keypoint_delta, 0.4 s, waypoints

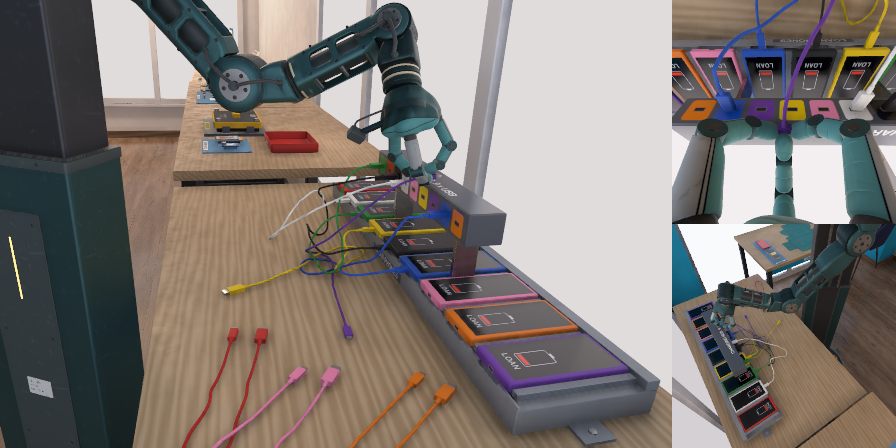R 164 228 811, 39 92 8, 25 -19 95, 5, tips 0 -16 137, 14 8 137, 1 0 129. Base. Camera 412, 2 36 93, 100 -4 0

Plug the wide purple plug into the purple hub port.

R498498499502500506500502495t500505497i491496492m495503507 B500500501
